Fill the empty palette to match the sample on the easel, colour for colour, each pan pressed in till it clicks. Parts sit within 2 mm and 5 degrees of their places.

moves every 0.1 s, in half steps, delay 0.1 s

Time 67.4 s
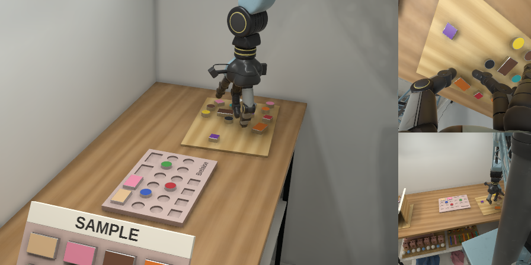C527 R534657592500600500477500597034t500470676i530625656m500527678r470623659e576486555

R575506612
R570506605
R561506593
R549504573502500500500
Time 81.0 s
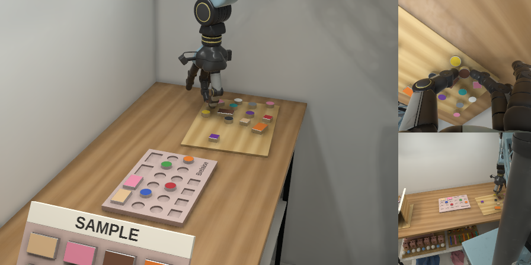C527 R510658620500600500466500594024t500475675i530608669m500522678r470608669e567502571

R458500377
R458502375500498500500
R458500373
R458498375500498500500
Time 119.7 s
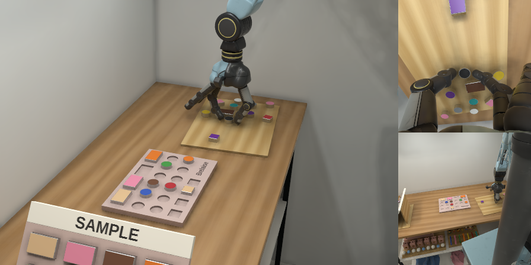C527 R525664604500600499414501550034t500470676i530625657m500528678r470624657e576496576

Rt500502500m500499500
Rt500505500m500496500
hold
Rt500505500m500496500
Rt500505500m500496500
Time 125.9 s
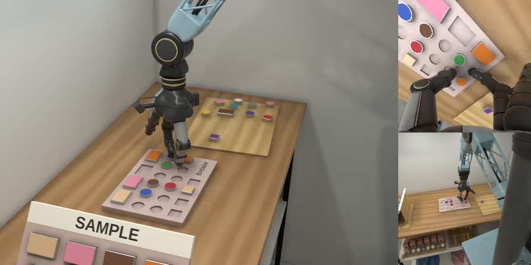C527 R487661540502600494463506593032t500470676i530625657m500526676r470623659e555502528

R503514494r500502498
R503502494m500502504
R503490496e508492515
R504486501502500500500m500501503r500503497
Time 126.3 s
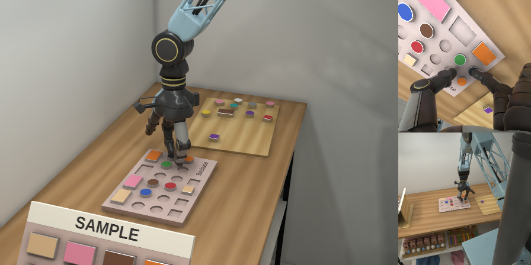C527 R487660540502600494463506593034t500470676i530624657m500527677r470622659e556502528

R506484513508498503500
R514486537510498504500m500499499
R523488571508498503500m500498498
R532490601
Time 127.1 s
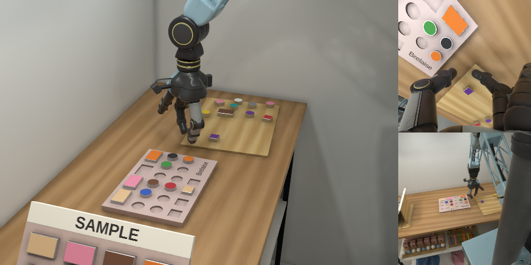C527 R496656565500600500460500592033t500470676i530624657m500527678r470622659e561496540

R540498622500496500500
R540500622500496500500
R543502621500496500500
R543504621
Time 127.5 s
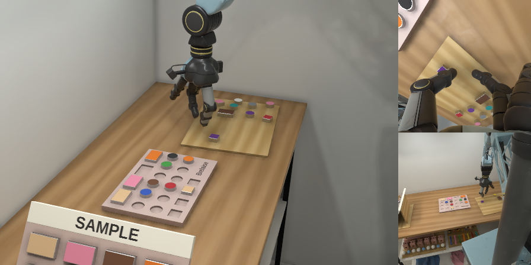C527 R504656590500600499457500590033t500470676i530624657m500527678r470622659e566496555

R541506620502496500500
R540506622
R541506618500496500500
R537506608500496500500
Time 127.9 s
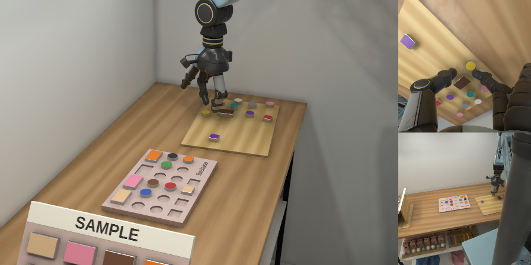C527 R512657615500600500455500589033t500470676i530624657m500527678r470622659e570498570

R530506590
R520506562
R514504539
R507500517
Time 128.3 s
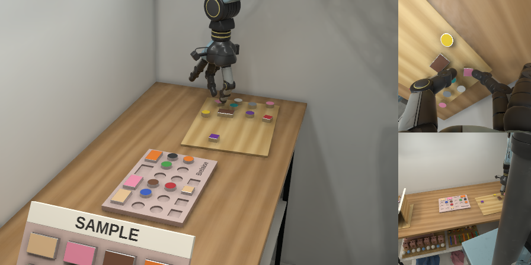C527 R518658634500600499453501588033t500470676i530624657m500527678r470622659e573502582

R503500507
hold
R500500500500498500500
hold
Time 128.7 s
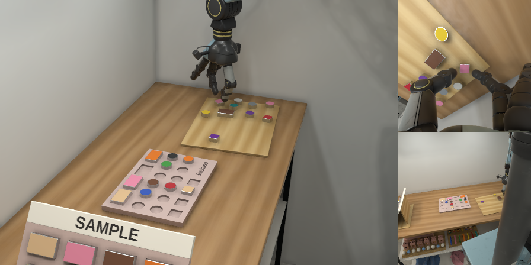C527 R519658636500600500453500588033t500470676i530624657m500527678r470622659e574503583

hold
R500506500
R500512500500498498500
R500522500
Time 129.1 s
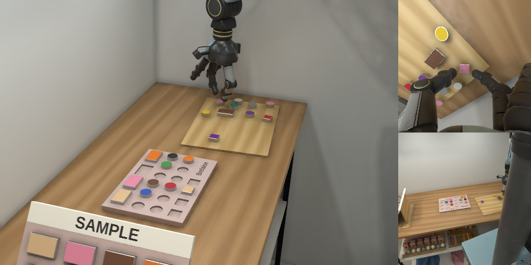C527 R519658636500600500452500588033t500470676i530624657m500527678r470622659e574503583

R498528498
R500526500
R500518500
hold
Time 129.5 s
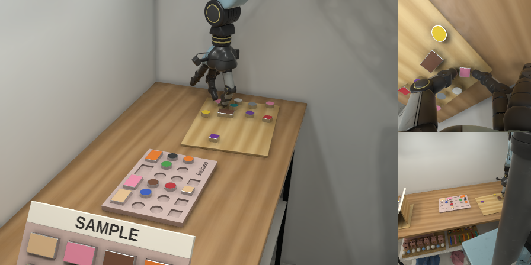C527 R519663636501600500451501587033t500470676i530624657m500527678r470622659e572506585

hold
Rm500501500
Rt500501500m500498500r500503498
Rt500505500m500495500
hold
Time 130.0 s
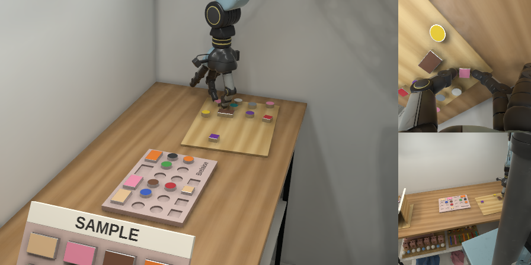C527 R519664636501600500451500587033t500471676i530624657m500527678r470623659e571506585

Rt500505500m500495500
Rt500505500m500495500
Rt500505500m500495500
Rt500501499m500497499r500499501
Rt500504498i500497503m500493497r500494505
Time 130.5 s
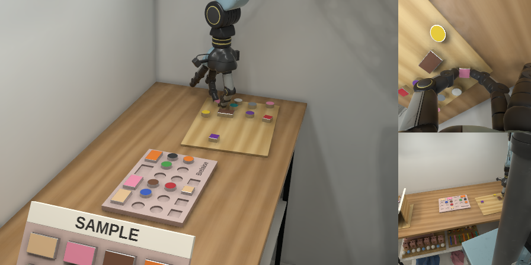C527 R519664636501600500451500587023t500476676i530624657m500522679r470625657e571506585

Ri500493506r500493506
Rt500505499i500491508m500492498r500492506
Ri500492506r500492506
Ri500493505r500492506
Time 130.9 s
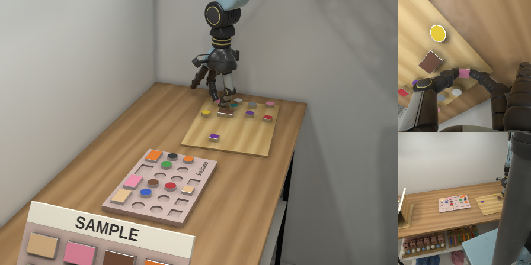C527 R519664636501600500451501587022t500476675i530618663m500521678r470617663e571507585

Ri500496503r500492505
Rr500492505
R500498500r500492505
R500492500r500493504
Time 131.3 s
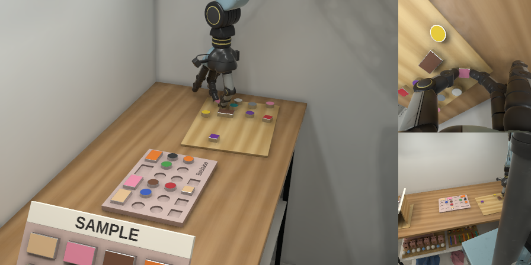C527 R519664636501600500451501587022t500476676i530609669m500521678r470607670e571506585

R500482500i500501499r500494503
R500474498
R499474492500498500500
R495478479500496500500
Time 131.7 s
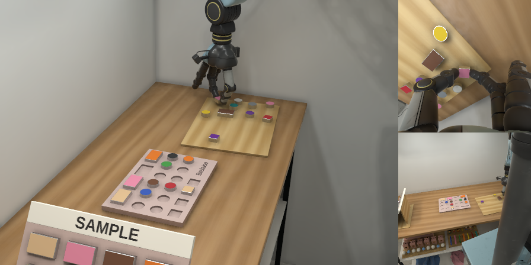C527 R519660636501600500451500587022t500476676i530607671m500521678r470600673e572505584

R490486450500490500500
R485492418500486500500
R480496391500480500500
R478500377500478500500
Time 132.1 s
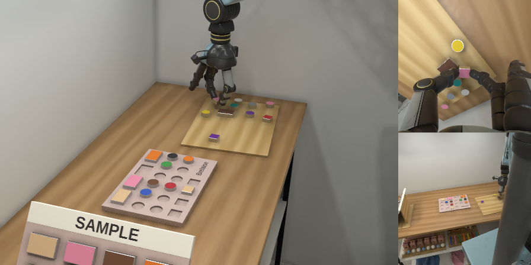C527 R517658624500600500445500583022t500476676i530606671m500521678r470600673e573500578

R477500368500476500500
R478500367500476500500
R477500368500476500500
R479500369498478498500
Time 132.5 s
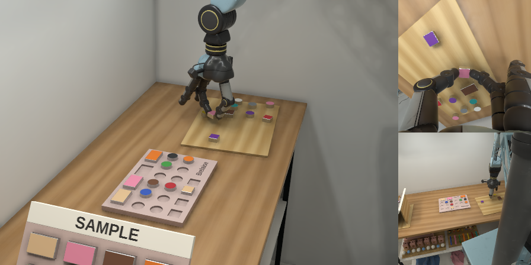C527 R513658597500600501431500573022t500476676i530606671m500521678r470600673e570495565

R477500368498478498500
R477500368498476500500e489490441
R477500368500476500500e489492441
R477500370500476500500e488494437
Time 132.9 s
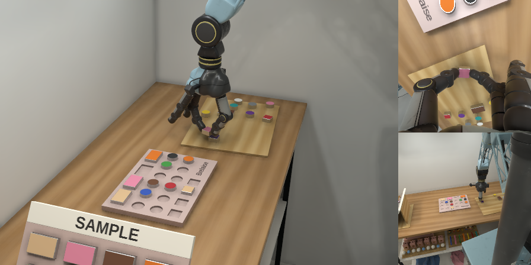C527 R508658570500600500420500560022t500476676i530606671m500521678r470600673e568492552

R477500368498476500500
R477500368498476500500
R477500370500478500500
R477500370500478500500
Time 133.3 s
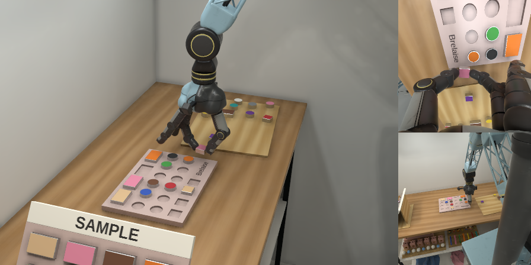C527 R504658543501600500411500546022t500476676i530606671m500521678r470600673e565492538

R481500383500478500500
R484500402498482502500
R487500431498488502500
R491500456500492500500
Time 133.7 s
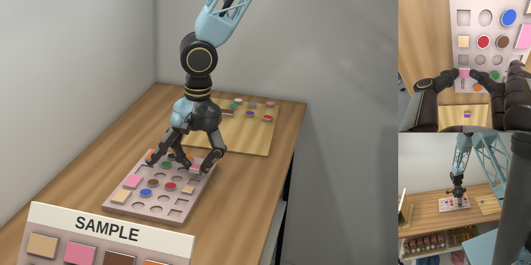C527 R500658521500600500406500533022t500476676i530606671m500521678r470600673e563493525

R497498481500496500500
hold
R500500502
hold
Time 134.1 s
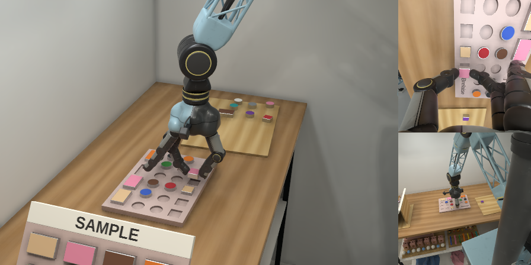C527 R499658517500600500405500531022t500476676i530606671m500521678r470600673e563493522

R500502500
R502508500500498500500
R502516500500496500500
R500522500
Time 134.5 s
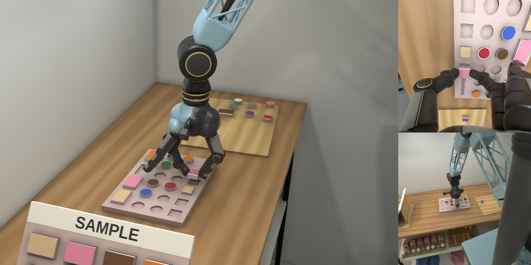C527 R499659517500600500405500530022t500476676i530606671m500521678r470600673e562493522

R500522500t500504499i500504498m500495498
R500514502t500501500i500501499m500498500
Rt500499500i500499500m500501500
R500500500i500498501
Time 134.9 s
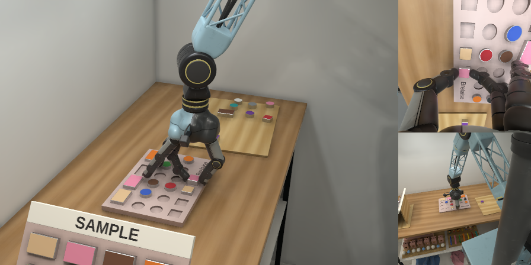C527 R499663517500600500404500529023t500475676i530607671m500521678r470600673e560496522

Rt500499500i500496503m500501500
Rm500502500
Rt500497499i500497502m500504500
Rt500496499i500502499m500505500
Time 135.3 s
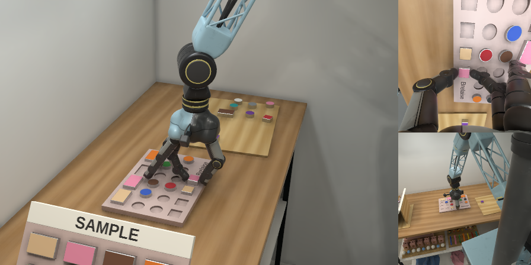C527 R499663517500600500404500529025t500474676i530604673m500522678r470600673e560496522

Rm500505500
Rt500499500m500504500
hold
hold
R500498500m500501501
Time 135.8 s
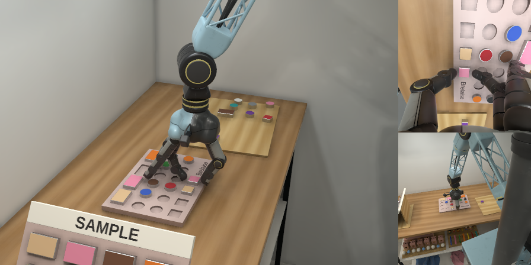C527 R499663517500600500404500529033t500471676i530605672m500527678r470600673e560496522

R500492500
R502484500i500505497r500504498
R515478496499500494500i500512492m500499500r500513492
R528480492496500489500i500509493m500498499r500518488
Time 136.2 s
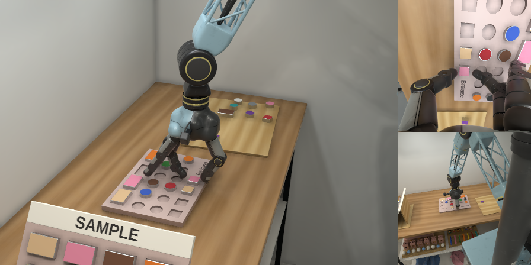C527 R500661517500600500404500529034t500471676i530607671m500528679r470602672e561495522

R528498492496500489500i500512490r500517488
R519516495497500491500i500509492r500512491
R509524497i500511491r500508495
R502520498i500507494m500500501
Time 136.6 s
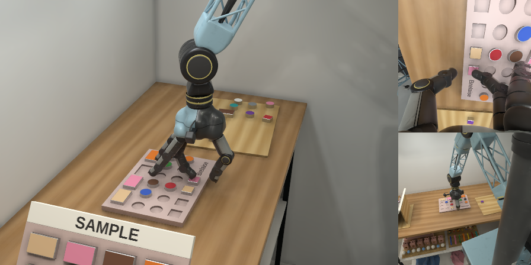C527 R504660515507600498405507529032t500471676i530615665m500526677r470621659e562494524

R506520499i500504496
Ri500505496
Ri500507494m500502503
Ri500509492
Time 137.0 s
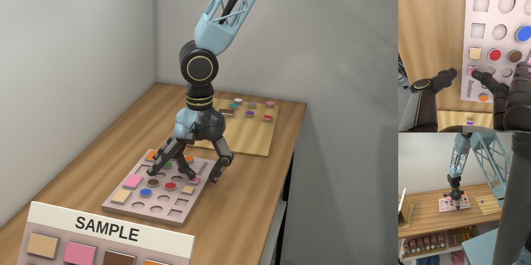C527 R504661516505600498405506529031t500471676i530618663m500526676r470624657e561495523

R507514497t500501500i500505495m500503503
R507502497t500504499i500501499m500498501r500497503
R504490499t500505499i500496503m500496500r500493506
R504484503500500502500i500494505m500494499r500493506
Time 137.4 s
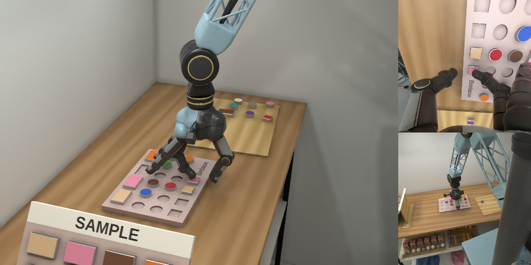C527 R505660515506600498405506529031t500473675i530620661m500527677r470623658e562494523

R502480512503500509500t500497501i500505496m500502501r500503497
R508482540502500511500i500510491
R511486569503502507500i500509492
R516490600
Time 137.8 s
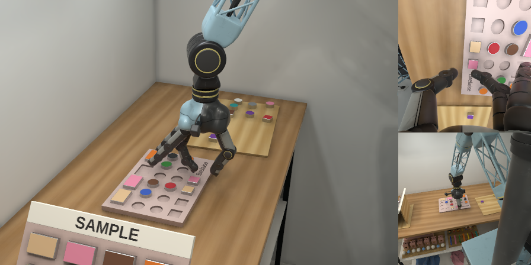C527 R506657520501600500404501529031t500472676i530621661m500526678r470623658e565491524

R517490614500504502500i500505496
R518496623
R520500625500504500500i500503497
R520506623
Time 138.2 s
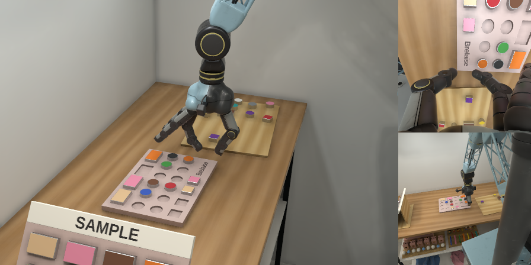C527 R509656544500600500405500531033t500471676i530625657m500527678r470625657e569488537

R519508619500504500500
R516510608
R513508589
R510506562502502498500
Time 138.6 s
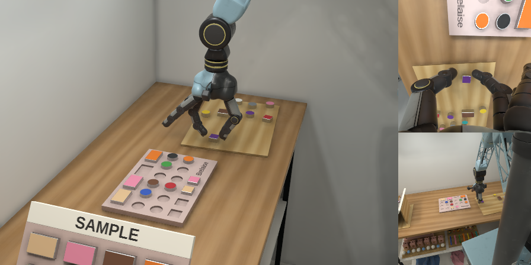C527 R512657567500600499406500533033t500471676i530625657m500527678r470625657e571489552

R506504539
R501502518
hold
hold
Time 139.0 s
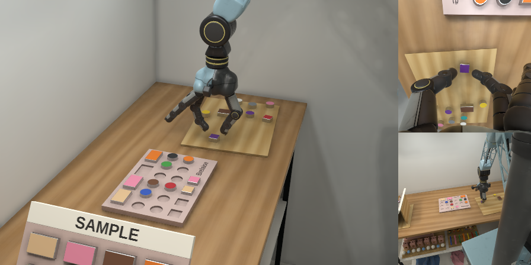C527 R513658575500600500406500534033t500471676i530625657m500527678r470625657e571491557

hold
hold
R502506500
R500514498500500502500
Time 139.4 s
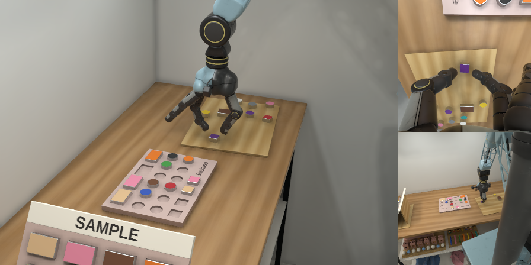C527 R513658575500600500406500534033t500471676i530625657m500527678r470625657e571491557

R500524498
R500528498
R500526500
R498518500
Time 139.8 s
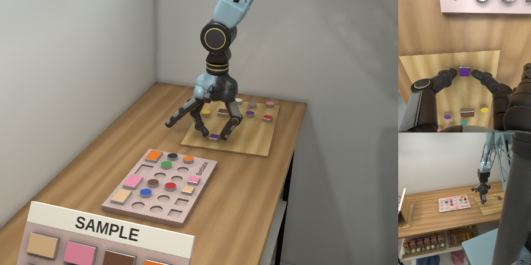C527 R513663574500600500406500534033t500471676i530625657m500527678r470625657e569493558

R500508500
hold
Rt500502500m500499500
Rt500505500m500495500
hold
Rt500505500m500495500
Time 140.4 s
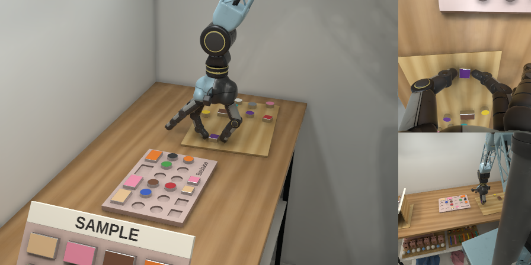C527 R513664574500600500406500534031t500472676i530625657m500526678r470625657e567495558

Rt500505500m500495500
Rt500505500m500495500
Rt500502499m500498499
Rt500504498i500496504m500494497r500496504
Rt500505498i500493506m500493497r500493506
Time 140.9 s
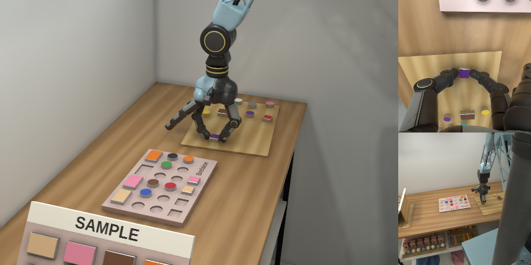C527 R513664574500600500406500534023t500475676i530625657m500521679r470625657e568495558

Rt500506498i500493506m500493498r500493506
Ri500492506r500492506
Ri500492506r500492506
Ri500492506r500492506
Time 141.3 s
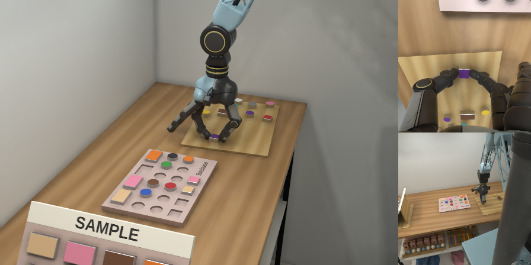C527 R513664574500600500406500534022t500475676i530617663m500520678r470617663e567495558

Ri500492505r500492505
R500498500i500493504r500493504
R500492500
R500482500i500494503r500494503
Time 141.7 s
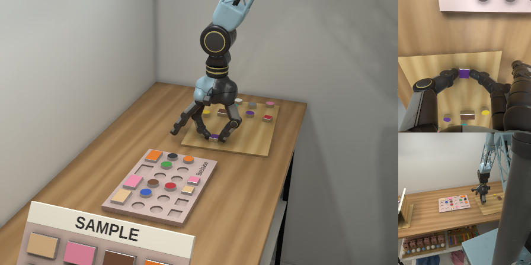C527 R513664574500600500406500534022t500475676i530607670m500521678r470607670e568495558

R498474500i500494503r500494503
R497474491
R493480479
R486488449
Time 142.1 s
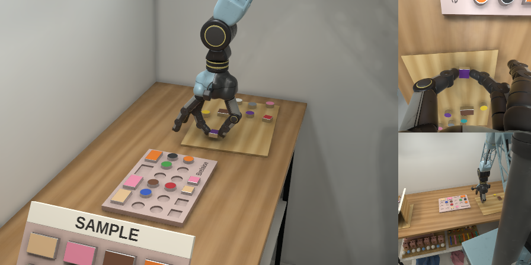C527 R513660574499600500406499534022t500476676i530601673m500521678r470601673e570492557

R478494423500498500500
R471498396
R467498381
R464500372e480506428
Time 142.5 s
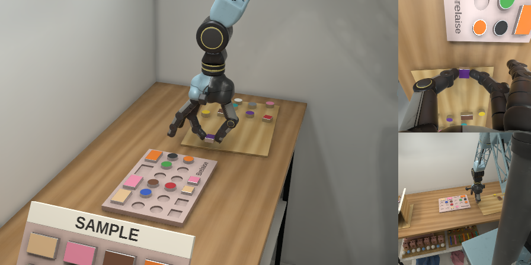C527 R509658559500600500406499533022t500476676i530600673m500521678r470600673e568491548

R464500372500498500500
R464500374
R464500372498498500500
R464500372
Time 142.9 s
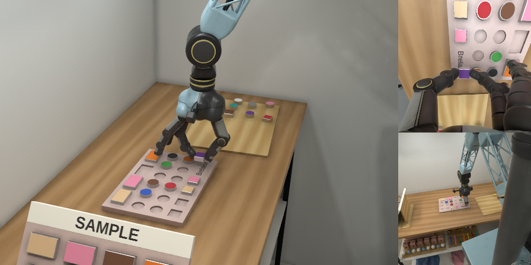C527 R502658533500600500406500533022t500476676i530600673m500521678r470600673e564492532

R466500375500498500500
R466500375
R466502375500498502500
R468500387
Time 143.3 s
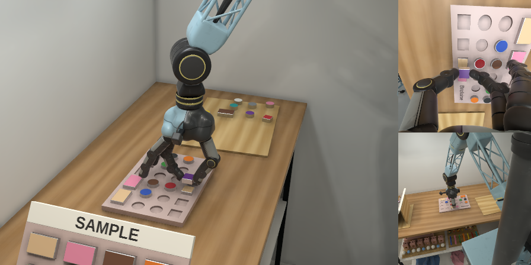C527 R495658507500600500405500532022t500476676i530600673m500521678r470600673e561495516

R473498404
R481500432
R489502458
R495500483
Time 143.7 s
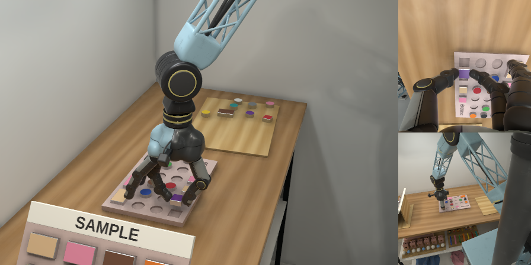C527 R490658487500600500405500531022t500476676i530600673m500521678r470600673e560499504

R499498494498498500500
hold
R500500502
hold
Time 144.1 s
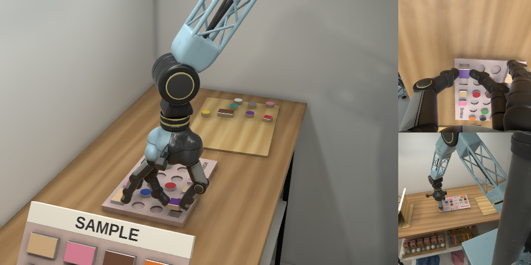C527 R489658484500600500405500531022t500476676i530600673m500521678r470600673e559500503

hold
R500508500502502500500
R500518498
R501522496
